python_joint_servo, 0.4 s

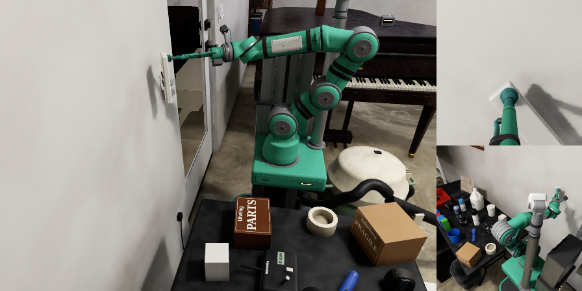R joints 95 -46 11 138 99 39 87, 182 -427 1255, 45 -89 0, -78 -39 -50, 0. Torso joints 423. Camera 1201 -44 1596, -82 -16 -55, -18 98 -2
arm.servo_j([1.652, -0.803, 0.187, 2.401, 1.732, 0.672, 1.520])
arm.gripper.move(0.000)
torso.move(0.423)

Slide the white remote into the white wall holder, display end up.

arm.servo_j([1.651, -0.839, 0.140, 2.383, 1.847, 0.354, 1.621])
